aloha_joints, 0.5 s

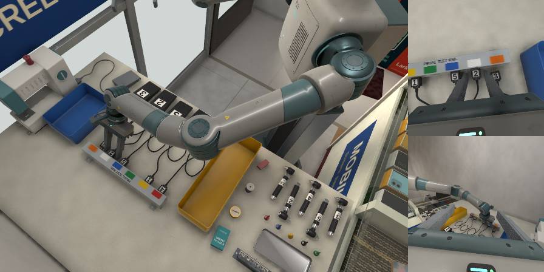R joints 50 32 -15 88 -64 82 -40, 659 -154 400, 3 99 -13, 99 -4 -14, 128. L joints 77 19 -94 64 58 -80 -80, 797 209 33, 26 30 -92, 76 -65 0, 47. Torso joints 797. Camera 553 672 966, -11 -47 -87, -99 11 6
[1.337, 0.325, -1.639, 1.108, 1.015, -1.401, -1.395, 0.37, 0.881, 0.555, -0.261, 1.531, -1.113, 1.440, -0.707, 1.00, 0.797]

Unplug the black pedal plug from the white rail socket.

[1.333, 0.323, -1.639, 1.101, 1.013, -1.398, -1.394, 0.02, 0.881, 0.556, -0.261, 1.533, -1.113, 1.439, -0.706, 1.00, 0.797]
